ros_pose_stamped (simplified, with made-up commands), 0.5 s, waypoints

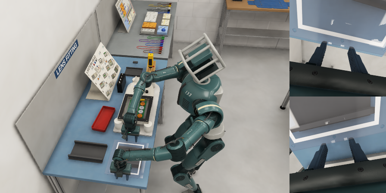R 481 114 42, 0 -2 -100, 96 -28 0, 50. L 558 373 42, 1 1 -100, -96 27 -1, 50. Base. Camera 497 1135 1364, -8 -73 -68, -99 13 -2
right_pose: {position: {x: 0.4813, y: 0.1140, z: 0.0419}, orientation: {x: 0.799, y: 0.601, z: -0.006, w: 0.005}}
right_gripper: {position: 0.0503}
left_pose: {position: {x: 0.5577, y: 0.3727, z: 0.0423}, orientation: {x: -0.602, y: 0.798, z: 0.000, w: 0.006}}
left_gripper: {position: 0.0498}
base: {forward: 0.0000, left: 0.0000, turn_left: 0.000}

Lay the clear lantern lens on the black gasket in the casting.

right_pose: {position: {x: 0.4709, y: 0.0760, z: 0.1096}, orientation: {x: 0.801, y: 0.599, z: 0.002, w: 0.001}}
right_gripper: {position: 0.0501}
left_pose: {position: {x: 0.5447, y: 0.3229, z: 0.1084}, orientation: {x: -0.601, y: 0.799, z: -0.005, w: 0.000}}
